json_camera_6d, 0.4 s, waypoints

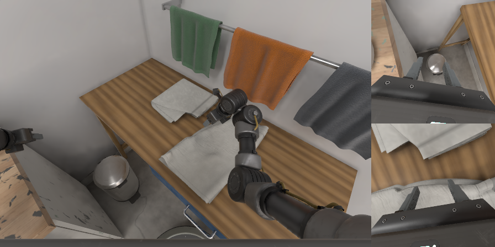R 126 -16 810, -24 32 92, 79 -48 38, 72. L -606 61 662, -21 8 97, 93 -29 22, 50. Base. Head 0 52. Camera 1519, 0 -61 -79
{"right": {"position": [0.126, -0.016, 0.810], "rotation": [-0.558, -0.818, 0.140, 0.794, -0.476, 0.378], "gripper": 0.072}, "left": {"position": [-0.606, 0.061, 0.662], "rotation": [-0.298, -0.955, 0.015, 0.932, -0.287, 0.222], "gripper": 0.050}, "base": [0.000, 0.000, 0.000], "head": [0.001, 0.909]}

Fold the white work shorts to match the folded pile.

{"right": {"position": [0.194, -0.013, 0.801], "rotation": [-0.557, -0.827, -0.077, 0.736, -0.534, 0.415], "gripper": 0.058}, "left": {"position": [-0.605, 0.061, 0.662], "rotation": [-0.297, -0.955, 0.014, 0.932, -0.287, 0.222], "gripper": 0.050}, "base": [0.000, 0.000, 0.000], "head": [0.001, 0.909]}
